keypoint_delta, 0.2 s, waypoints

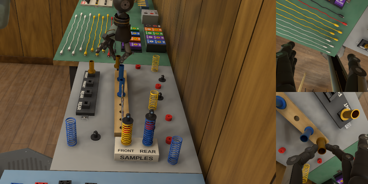R -38 534 1045, -4 100 3, -83 -5 55, 15, tips 0 -18 145, 23 92 138, 0 15 147, -23 92 138. L -220 372 1344, 0 100 0, 37 0 -93, 126, tips 0 76 145, 23 -74 147, 0 -74 147, -23 -74 147. Base. Camera 1451, 5 55 83, 100 -8 0

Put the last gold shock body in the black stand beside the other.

R466490472487500507511501491t500507497i500499501m500491497r500499501 L500500500500500500500499500 B500500500
